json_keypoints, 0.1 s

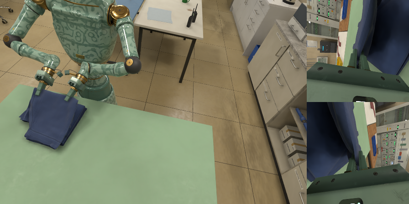R 494 -75 929, 90 6 -43, 43 2 90, 8. L 482 88 932, 88 -18 -43, -43 1 -90, 8. Base. Camera 1090 595 1756, -67 -4 -74, -22 97 14
{"right": {"points": [386.0, -81.8, 980.7, 488.2, -75.1, 916.6, 500.1, -74.6, 941.5]}, "left": {"points": [375.8, 109.9, 983.7, 475.9, 88.0, 919.7, 487.9, 87.6, 944.6]}, "base": [0.0, 0.0, 0.000]}

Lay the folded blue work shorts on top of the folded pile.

{"right": {"points": [373.8, -81.6, 968.8, 477.8, -74.9, 908.2, 487.8, -74.4, 930.0]}, "left": {"points": [363.1, 109.5, 972.6, 464.7, 87.8, 911.2, 475.3, 87.4, 934.3]}, "base": [0.1, -0.1, 0.000]}
